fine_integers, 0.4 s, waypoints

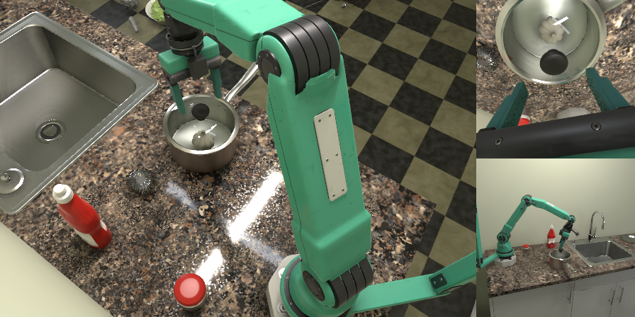R 409 161 180, -27 -11 -96, 37 -93 0, 78. Camera -121 198 791, 51 -13 -85, -18 -98 4
40945,16144,18021,30006,5683,-4467,7818

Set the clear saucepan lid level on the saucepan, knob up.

40960,16151,24303,30002,5675,-4500,7818
